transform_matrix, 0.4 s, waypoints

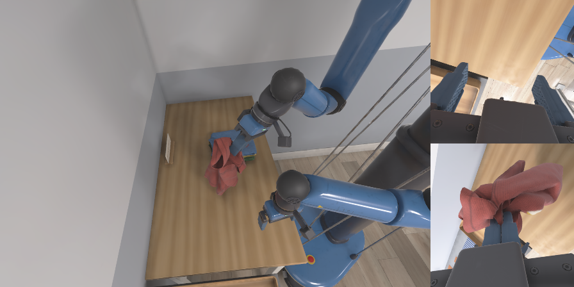R 494 -24 361, 52 4 -85, -68 -58 -45, 6. L 383 121 153, 0 0 -100, -99 -16 0, 94. Base. Camera 563 336 815, -2 -65 -76, -99 11 -6
right matrix: 0.515 -0.680 0.522 0.494 -0.812 -0.582 0.044 -0.024 0.274 -0.447 -0.852 0.361; gripper: 0.006
left matrix: 0.158 -0.987 0.001 0.383 -0.987 -0.158 -0.001 0.121 0.001 -0.001 -1.000 0.153; gripper: 0.094
base: 0.000 0.000 0.000

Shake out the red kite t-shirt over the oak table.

right matrix: 0.341 -0.670 0.659 0.511 -0.914 -0.400 0.067 -0.024 0.219 -0.625 -0.749 0.416; gripper: 0.004
